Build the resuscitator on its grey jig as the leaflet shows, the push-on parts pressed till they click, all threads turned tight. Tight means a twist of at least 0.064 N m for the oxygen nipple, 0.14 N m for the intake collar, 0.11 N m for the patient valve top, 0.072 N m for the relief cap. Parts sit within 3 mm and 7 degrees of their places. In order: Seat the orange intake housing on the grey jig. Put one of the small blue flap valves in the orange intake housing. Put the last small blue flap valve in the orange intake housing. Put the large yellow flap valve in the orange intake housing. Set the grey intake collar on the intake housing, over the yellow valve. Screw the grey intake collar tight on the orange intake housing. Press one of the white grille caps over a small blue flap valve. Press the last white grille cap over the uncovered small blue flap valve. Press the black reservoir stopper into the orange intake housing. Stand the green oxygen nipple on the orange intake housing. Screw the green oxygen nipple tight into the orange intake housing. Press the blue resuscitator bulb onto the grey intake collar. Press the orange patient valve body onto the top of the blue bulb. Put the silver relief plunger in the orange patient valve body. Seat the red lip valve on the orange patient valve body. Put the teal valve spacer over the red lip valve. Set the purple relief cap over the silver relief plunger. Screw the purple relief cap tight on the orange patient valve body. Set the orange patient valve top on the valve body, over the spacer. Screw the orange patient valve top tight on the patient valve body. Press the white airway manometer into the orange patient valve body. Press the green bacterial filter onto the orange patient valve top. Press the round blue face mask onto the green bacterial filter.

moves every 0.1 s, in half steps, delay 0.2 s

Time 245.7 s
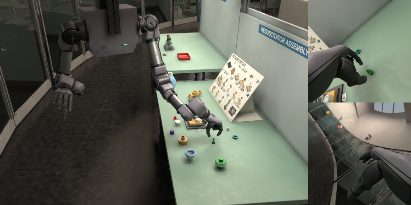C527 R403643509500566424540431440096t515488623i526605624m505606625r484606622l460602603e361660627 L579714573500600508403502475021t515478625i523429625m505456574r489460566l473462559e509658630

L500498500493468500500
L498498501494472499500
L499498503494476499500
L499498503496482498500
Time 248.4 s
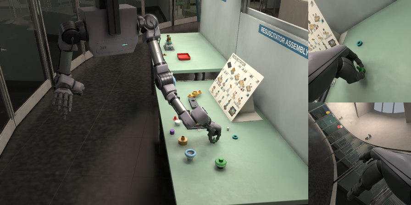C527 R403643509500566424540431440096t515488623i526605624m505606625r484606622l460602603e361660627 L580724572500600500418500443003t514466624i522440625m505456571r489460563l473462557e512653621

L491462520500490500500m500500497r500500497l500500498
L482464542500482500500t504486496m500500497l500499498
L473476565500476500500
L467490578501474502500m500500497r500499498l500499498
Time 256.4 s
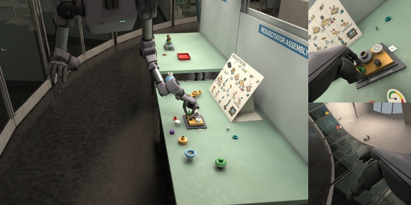C527 R403611509500566424540431440096t515488623i526605624m505606625r484606622l460602603e361628627 L552715636500600500401500484004t516467624i522441625m505455563r488457556l472460550e487628691

hold
Lt501488496i499511496
Lt501496499i500504499
Lt500501500i500499500
L500498500500498500500
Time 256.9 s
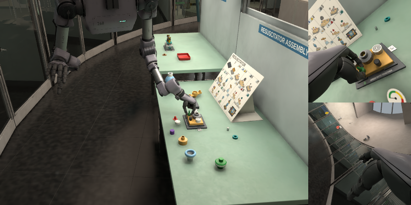C527 R403611509500565424540431440096t515488623i526605624m505606625r484606622l460602603e361628627 L552715636500600500401500485004t516467624i522440625m505455563r488457556l472460550e487628691

L500496500t500501500i500499500
L500494500500498500500
L501490502500494500500t500502500i500498500
L500488500500486500500t501502500i500498500
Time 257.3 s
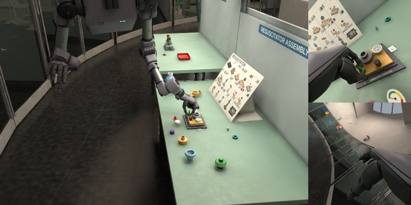C527 R403611509500566424540431440096t515488623i526605624m505606625r484606622l460602603e361628627 L552715636500600500401500484008t516470624i522438625m505455563r488457556l472460550e487628691

L500488500500478500500
L499492498500464500500t500502500m500501505r500502504l500501504
L499498498500450500500t499501500i500499500m500502507r500501505l501502505
L499500498500448500500i500499500m500501508r500500506l501502506
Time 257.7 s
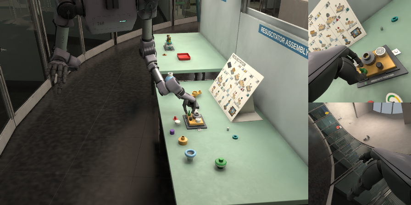C527 R403611509500566424540431440096t515488623i526605624m505606625r484606622l460602603e361628627 L552712637500600500405500470011t516472625i522436625m505455563r488457556l472460551e486628690

L500500500500450500500i500499500m500500506r500501506l500501505
L500500500500468500500m500500504
Lm500500503r500501503l500500502
Ll500500501
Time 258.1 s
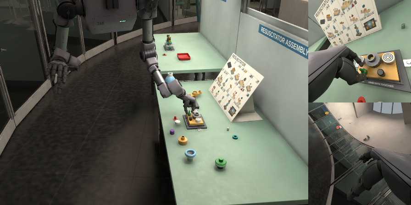C527 R403611509500565424540431440096t515488623i526605624m505606625r484606622l460602603e361628627 L552712636500600499422500438011t516472624i522435625m505457572r489459564l473462558e488631682

Lr500500501
Lt500498500i500501500l500500501
Lt500495500i500504500
hold
Lt500495500i500504500
Lt500495500i500504500
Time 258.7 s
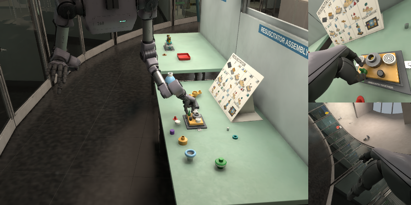C527 R403611509500566424540431440096t515488623i526605624m505606625r484606622l460602603e361628627 L552712636500600500423500436009t516471625i522436625m505457574r489460566l473462560e488631681

L500500500500502500500i500504500
Lt499495500i499504500
L500500500500502500500t499497500i499505500
L501500502500504500500t500500499i500505500
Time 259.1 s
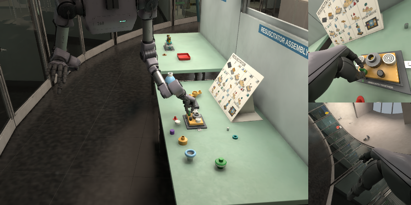C527 R403611509500566424540431440096t515488623i526605624m505606625r484606622l460602603e361628627 L552712636500600500422500437001t516465625i521441625m505457574r489460566l473462560e488631681

L501500502501514502500t500497499i500501499
L501500502500526500500t501492498i500505498m500500499r500500499l500500499
L501500502500556500500t501486496i499508496m500500497r500500497l500500497
L501500502500588500500t501485495i499511495
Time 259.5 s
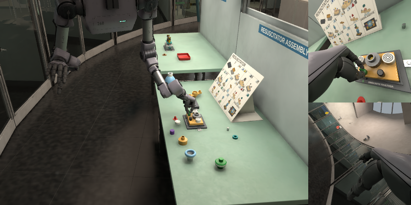C527 R403611509500566424540431440096t515488623i526605624m505606625r484606622l460602603e361628627 L552712636500600500419500441000t515465625i521445626m505457574r489460566l473462560e488631682

L502500503500602500500t501487496m500500497r500500497
L502500503500602500500i499510496m500500497r500500497l500500498
L504500502499602498500m500500497l500500498
L504500502497600499500m500500497r500500497l500500498
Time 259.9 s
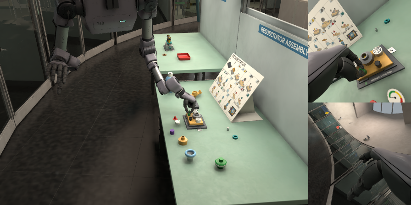C527 R403611509500566424540431440096t515488623i526605624m505606625r484606622l460602603e361628627 L552712636499600500400500494000t515462624i521446625m505457571r489460563l473462557e487626695

L504500502498588501500m500500497r500499497l500500498
L504500502500574500500
L506500501500566500500m500500497r500499498l500499498
L506500501500562500500
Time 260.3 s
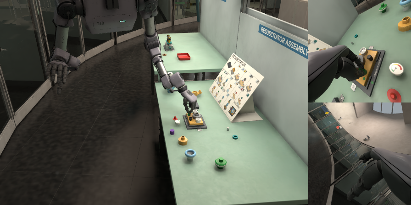C527 R403611509500566424540431440096t515488623i526605624m505606625r484606622l460602603e361628627 L552712636500600500421500562000t515462624i521446625m505457567r489459559l473462555e495620707

L506500501500562500500m500499498r500499498l500499498
L504500500500564500500
L504500500500570500500
L504500500501570502500m500499499r500499499l500499499
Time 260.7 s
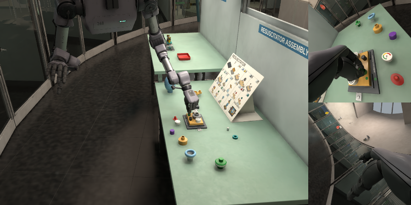C527 R402611509500566424540431440096t515488623i526605624m505606625r484606622l460602603e361628627 L552712636500600500459500591000t515462624i521445625m505456564r488458557l473461552e504616710

L503502498501578502500
L503500498501592502500
L503500498499598503500
L502500496499602503500
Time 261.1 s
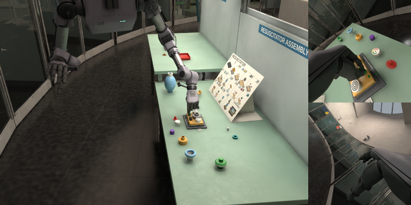C527 R403611509500566424540431440096t515488623i526605624m505606625r484606622l460602603e361628627 L552712636501600501512499599000t515462624i521445625m505455563r488457555l472460551e520612709

L502500496498604501500
L500500496500602500500
L500500496501604502500
L500500496503604501500
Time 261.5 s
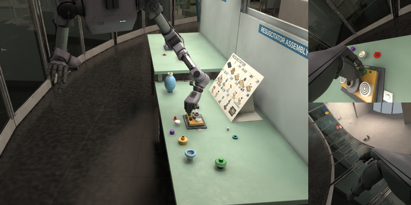C527 R403611509500566424540431440096t515488623i526605624m505606625r484606622l460602603e361628627 L552712636501600500577500564000t514461624i521445625m505455563r488457555l472460551e530615696

L498500497503606501500
L496500498503604501500
L496500498503604501500
L496500498503602501500
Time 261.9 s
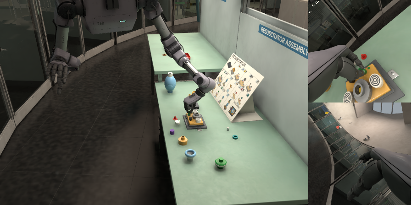C527 R403611509500565424540431440096t515488623i526605624m505606625r484606622l460602603e361628627 L552712636501600499600499492000t514461624i521445625m505455563r488457555l472460551e527623678

L494500499503576501500
L494500499503536501500
hold
Lt503487496
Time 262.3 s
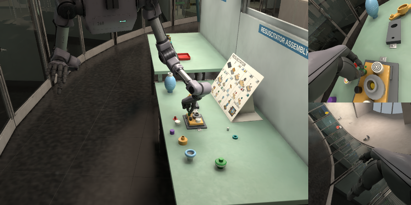C527 R403611509500565424540431440096t515488623i526605624m505606625r484606622l460602603e361628627 L552712636500600500571500430000t514462624i521445625m505455563r488457555l472460551e517629666

L497500499500500500500t503488496
Lt501494498i499505498
Lt499500500i500500499
L497500499500498500500i500499500
Lt500501500i500499500
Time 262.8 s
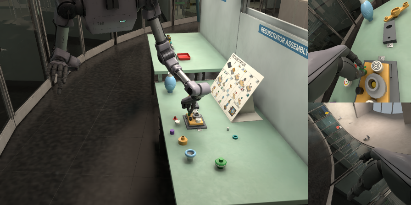C527 R403611509500566424540431440096t515488623i526605624m505606625r484606622l460602603e361628627 L552712636500600500568500427000t515462625i521445625m505455563r488457555l472460551e517629665

L499500498500498500500i500499500
L499500498500496500500t500501500i500499500
L499500498500490500500t500505499i501495500m500500501r500501501l500500501
L500500500500482500500t500506499i500494500m500501505r500501505l500501504
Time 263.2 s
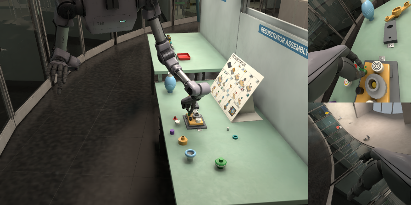C527 R403611509500566424540431440096t515488623i526605624m505606625r484606622l460602603e361628627 L552712635500600500569500428000t514464625i521443625m505455563r488457555l472460551e517629665

L501500502500456500500t500504500m500500506r500502507l501502505
L503500501500422500500i500499500m500500506r500502508l501502506
L504500500500402500500t501500500m500500506r500501505
L503500501498398501500i500501501m500501505r500501503l500500503
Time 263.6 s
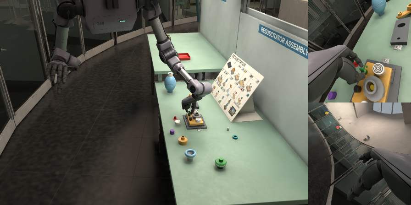C527 R403611509500565424540431440096t515488623i526605624m505606625r484606622l460602603e361628627 L552713635500600500585500448008t514469624i522437625m505455568r488459561l473462555e519628667

L500500500498394501500r500500502l500500502
L501498502498396501500
L503498501498394501500r500500501
L501500502497394499500
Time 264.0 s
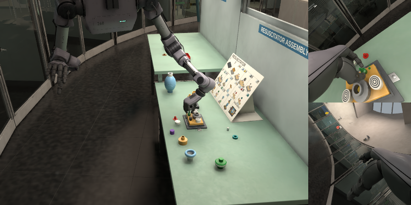C527 R403611509500566425540431440096t515488623i526605624m505606625r484606622l460602603e361628627 L552713635500600501598499522007t515469624i522438626m505456574r489460565l473462559e528622681

L501500502497398499500
L499500503497398499500
L501500502497400499500
L499500503499408498500
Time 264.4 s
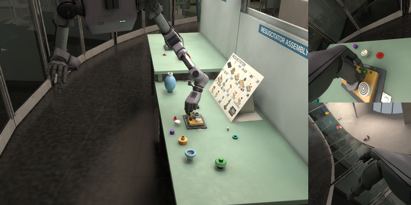C527 R403611509500566425540431440096t515488623i526605624m505606625r484606622l460602603e361628627 L553713635500600501554499584007t515469624i522438626m505456574r489460566l473463559e529614699

L498500501499418498500
L498500501498426497500
L498500501498430497500
L498500501499436498500
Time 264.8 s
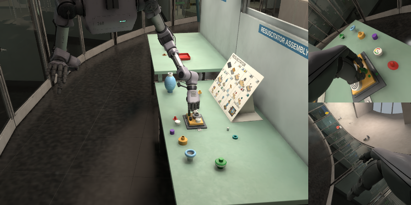C527 R403611509500566424540431440096t515488623i526605624m505606625r484606622l460602603e361628627 L553713636499600501489499599007t515469624i522438626m505456574r489460566l473463559e517612710

L499500498499436498500
L499500498499436498500
L496500498499436498500
L497500499501432497500
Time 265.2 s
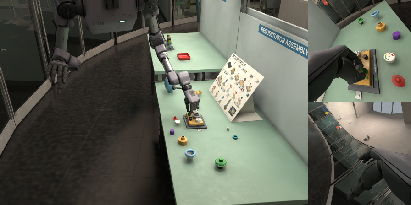C527 R403611509500566424540431440096t515488623i526605624m505606625r484606622l460602603e361628627 L553713636499600500443499582007t515469624i522438626m505456574r489460566l473463559e502617710

L497500499501426497500
L497500499499416498500
L500500500499404498500
L499500498499398498500
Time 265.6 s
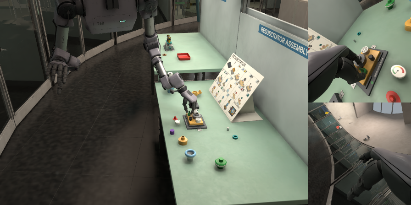C527 R403611509500565424540431440096t515488623i526605624m505606625r484606622l460602603e361628627 L552713637499600500409499541007t515469624i522438626m505456574r489460566l473463559e493621705

L499500498500398500500
L499500498503394501500
L499498498503402501500
L496500498501438502500
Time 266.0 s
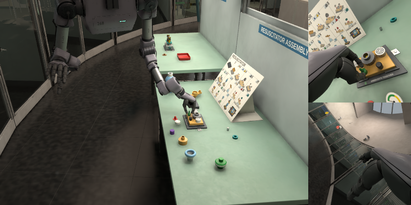C527 R403611509500565424540431440096t515488623i526605624m505606625r484606622l460602603e361628627 L552713636500600499406500466007t515469624i522438626m505456574r489460566l473463559e486628691

L498502501501478502500
hold
hold
Lt500499500i500503499
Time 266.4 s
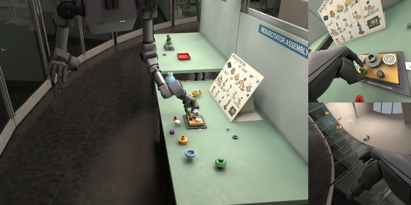C527 R403611509500566424540431440096t515488623i526605624m505606625r484606622l460602603e361628627 L552712636500600500425500433007t515469624i522438626m505456574r489460566l473463559e488631680

Lt500496500i500506499
hold
L500498500500502500500t500496500i500504500
Lt500496500i500504500
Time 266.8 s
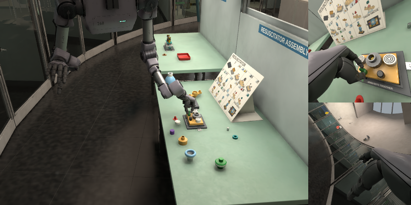C527 R403611509500566424540431440096t515488623i526605624m505606625r484606622l460602603e361628627 L552713636500600500425500434003t515467624i521442625m505456574r489460566l473463559e489631680

L500500500500504500500t500496500
L500500500500514500500t500499500i500501500
L500500500500528500500t501495498i500505498m500500499r500500499l500500499
L501502502500556500500t501491497i499510496m500500497r500500497l500500497
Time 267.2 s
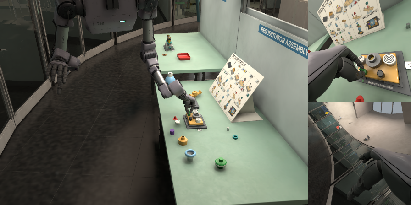C527 R403611509500565424540431440096t515488623i526605624m505606625r484606622l460602603e361628627 L552712636500600500423500436000t515464625i521445626m505456574r489460566l473463559e488631680

L501502502500586500500t501489496i499512495
L501500502500602500500m500500497r500500497
L502500503500604500500t501488496m500500497r500500497l500500498
L502500503498604501500m500500497l500500498
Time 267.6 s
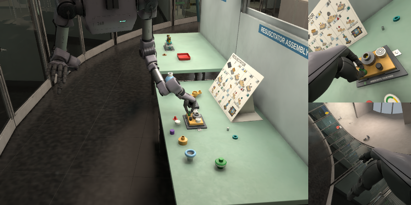C527 R403611509500566424540431440096t515488623i526605624m505606625r484606622l460602603e361628627 L552712636500600500402500481000t515463624i521446625m505456571r489460563l473462557e486628689

L502500503498604501500m500500497r500500497l500500498
L502500503497588499500m500500497r500499497l500500498
L501500502497572499500
L504500502500566500500m500500497r500499497l500499498
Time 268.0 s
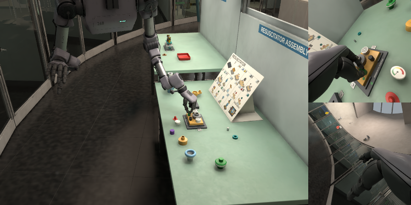C527 R403611509500566424540431440096t515488623i526605624m505606625r484606622l460602603e361628627 L552712636500600500416500554000t515463624i521446625m505456567r489460560l473463555e492621704

L504500502500562500500
L504500502500560500500
L506502501501562502500m500499498r500499499l500499499
L504502500501566502500
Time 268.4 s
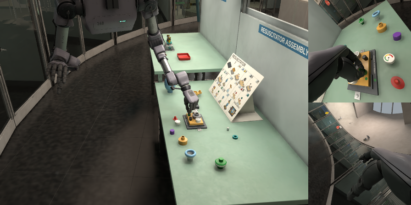C527 R403611509500566424540431440096t515488623i526605624m505606625r484606622l460602603e361628627 L552712636500600500451501587000t515463624i521446625m505456564r488459557l473462552e500617709

L504500500501570502500
L503500501501576502500
L504500500500586500500t501489497r500499500l500499499
L503500498500594500500
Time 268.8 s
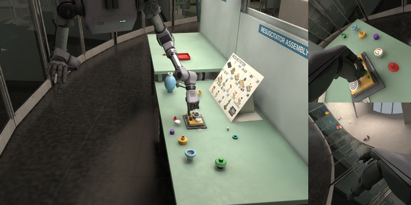C527 R403611509500566424540431440096t515488623i526605624m505606625r484606622l460602603e361628627 L552713636500600500499500600000t515463624i521446625m505455562r488458556l472461552e515613710

L502500496501598502500
L502500496501604502500
L502500496499604503500
L502500496501602502500
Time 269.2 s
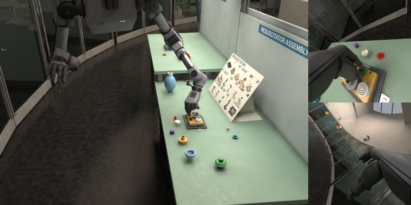C527 R403611509500566424540431440096t515488623i526605624m505606625r484606622l460602603e361628627 L552713636501600500565499576000t515462624i521446625m505455562r488457556l472460551e528613701

L500500496503604501500
L500500496503606501500
L500500496501604502500
L498500497503604501500
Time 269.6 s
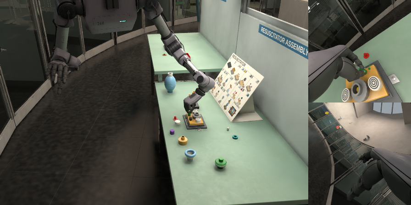C527 R403611509500565424540431440096t515488623i526605624m505606625r484606622l460602603e361628627 L552713636501600499600499508000t515462624i521445625m505455562r488457556l472460551e529621683

L496500498503602501500
L496500498503588501500
L496500498503550501500
hold
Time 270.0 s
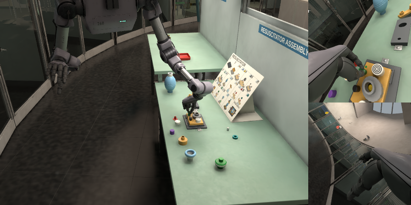C527 R403611509500565424540431440096t515488623i526605624m505606625r484606622l460602603e361628627 L552713636500600499577500436000t515462624i521445625m505455562r488457556l472460551e520627668

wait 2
Lt501494498i500507498
Lt500499500i500501500
L499500498500498500500t500501500i500499500
hold
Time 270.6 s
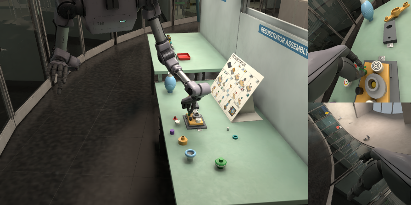C527 R403611509500566424540431440096t515488623i526605624m505606625r484606622l460602603e361628627 L552713636500600500568500427000t515463624i521445625m505455562r488457556l472460551e517629665

L499502498500498500500t500501500i500499500
L499502498500496500500
L499500498500486500500t500504500i500496500
L500500500499472498500t500505500i501495500m500501505r500502504l500501503
